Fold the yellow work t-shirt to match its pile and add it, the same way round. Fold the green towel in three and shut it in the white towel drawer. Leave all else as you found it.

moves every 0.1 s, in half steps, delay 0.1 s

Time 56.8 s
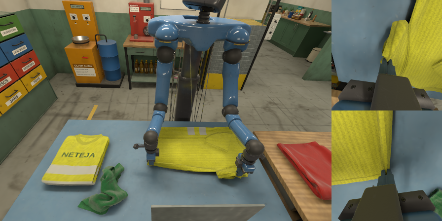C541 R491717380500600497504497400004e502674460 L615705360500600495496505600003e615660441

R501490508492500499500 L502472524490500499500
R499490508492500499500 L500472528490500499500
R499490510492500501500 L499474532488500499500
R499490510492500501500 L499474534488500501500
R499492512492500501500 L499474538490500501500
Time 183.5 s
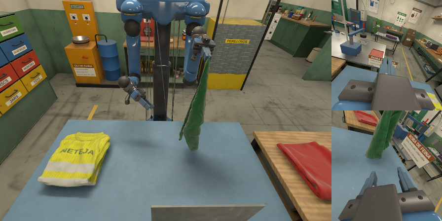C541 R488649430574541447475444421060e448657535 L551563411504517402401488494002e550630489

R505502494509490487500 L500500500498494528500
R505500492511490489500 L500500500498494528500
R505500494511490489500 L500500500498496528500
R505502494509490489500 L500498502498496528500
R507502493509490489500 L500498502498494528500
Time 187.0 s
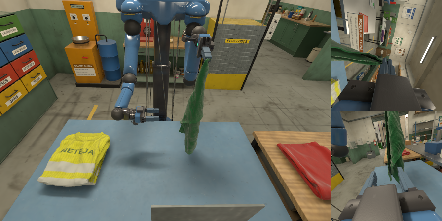C541 R500650419600500503503500400060e445640496 L551563411504518402499402482002e550630489

hold
hold
hold
hold
hold
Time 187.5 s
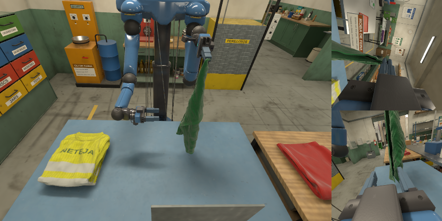C541 R500650419600500503503500400060e445640496 L551563411504518402499402482002e550630489

hold
hold
hold
hold
hold
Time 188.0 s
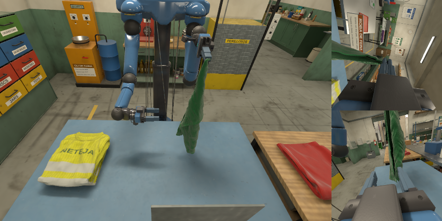C541 R500650419600500503503500400060e445640496 L551563411504518402499402482002e550630489

hold
hold
hold
hold
hold
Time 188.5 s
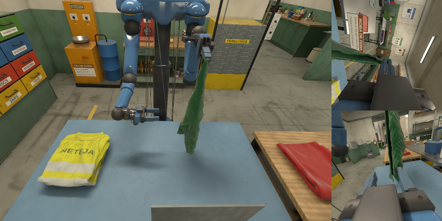C541 R500650419600500503503500400060e445640496 L551563411504518402499402482002e550630489

hold
hold
hold
hold
hold
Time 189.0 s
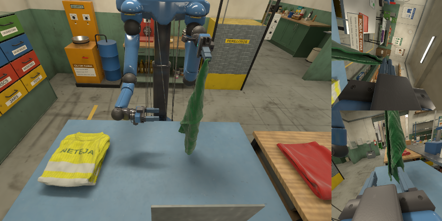C541 R500650419600500503503500400060e445640496 L551563411504518402499402482002e550630489

hold
hold
hold
hold
hold
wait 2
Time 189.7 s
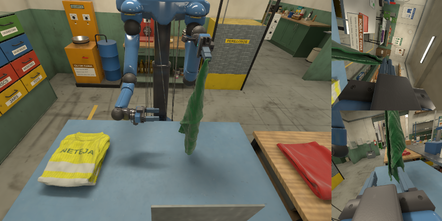C541 R500650419600500503503500400060e445640496 L551563411504518402499402482002e550630489

hold
hold
hold
hold
hold
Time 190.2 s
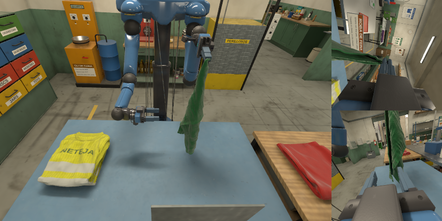C541 R500650419600500503503500400060e445640496 L551563411504518402499402482002e550630489

hold
hold
hold
hold
hold
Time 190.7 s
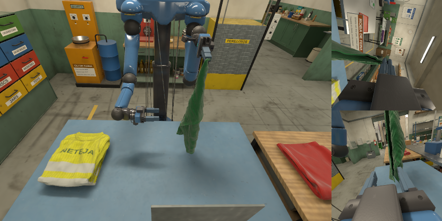C541 R500650419600500503503500400060e445640496 L551563411504518402499402482002e550630489

hold
hold
hold
hold
hold
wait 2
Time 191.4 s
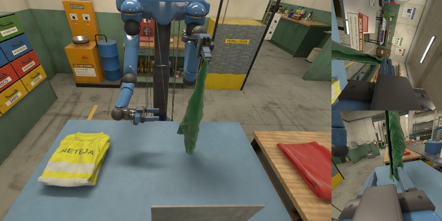C541 R500650419600500503503500400060e445640496 L551563411504518402499402482002e550630489

hold
hold
hold
hold
hold
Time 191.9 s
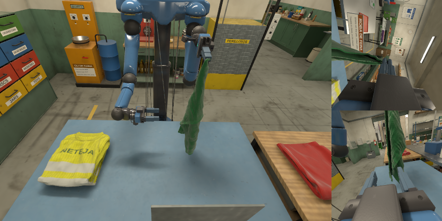C541 R500650419600500503503500400060e445640496 L551563411504518402499402482002e550630489

hold
hold
hold
hold
hold
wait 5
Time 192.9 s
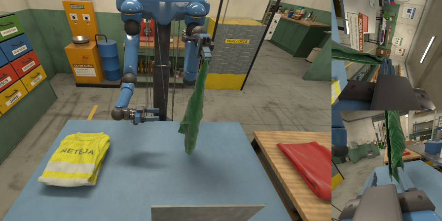C541 R500650419600500503503500400060e445640496 L551563411504518402499402482002e550630489

hold
hold
hold
hold
hold
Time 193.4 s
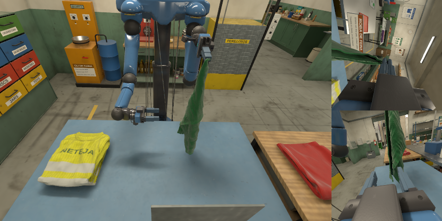C541 R500650419600500503503500400060e445640496 L551563411504518402499402482002e550630489

hold
hold
hold
hold
hold
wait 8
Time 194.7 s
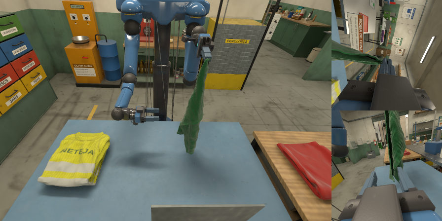C541 R500650419600500503503500400060e445640496 L551563411504518402499402482002e550630489

hold
hold
hold
hold
hold
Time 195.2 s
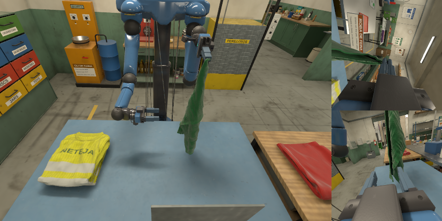C541 R500650419600500503503500400060e445640496 L551563411504518402499402482002e550630489

hold
hold
hold
hold
hold
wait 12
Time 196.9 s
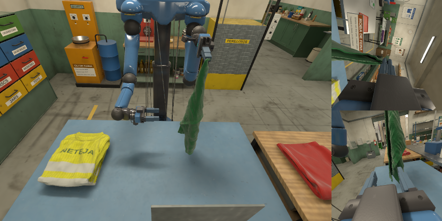C541 R500650419600500503503500400060e445640496 L551563411504518402499402482002e550630489

hold
hold
hold
hold
hold
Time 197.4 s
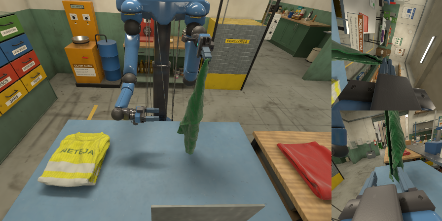C541 R500650419600500503503500400060e445640496 L551563411504518402499402482002e550630489

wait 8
L500500502499502488500
L500500502500504474500
L500498500501506468500
L500498500501506466500
L500500500501506466500
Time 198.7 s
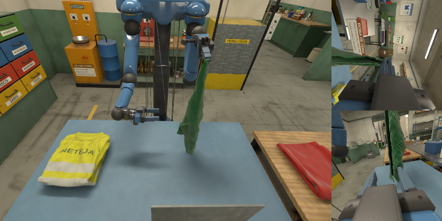C541 R500650419600500503503500400060e445640496 L551563411504517402482403482002e550630489

L500500502501506466500
L500498502501506468500
L500498502501506468500
L500498500501506466500
L500498500501506466500
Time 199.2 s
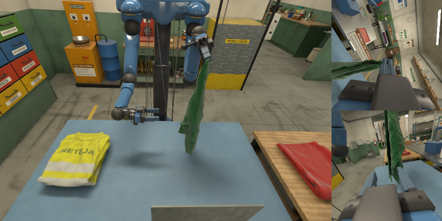C541 R500650419600500503503500400060e445640496 L551563411504518402451414483002e550630489

L500498502501506466500
L500500502499506468500
L500500500499506468500
L500498500501506466500
L500498502501506466500
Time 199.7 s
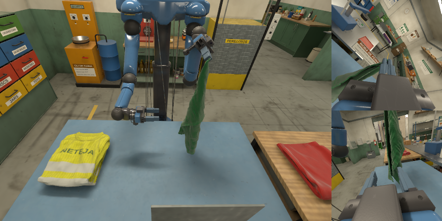C541 R500650419600500503503500400060e445640496 L551563411504517402426435486002e550630489

L498500502501506468500
L498500500501506468500
L500498500501506466500
L500498502501506466500
L500498502501506468500
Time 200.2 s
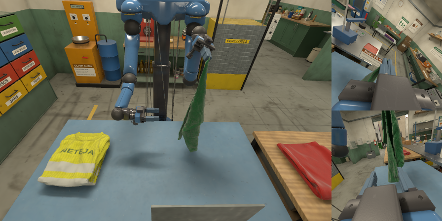C541 R500650419600500503503500400060e445640496 L551563411504518402408462490002e550630489

L500498502499506468500
L500500500499506466500
L500500500501506466500
L500498502501506468500
L500498502501506468500
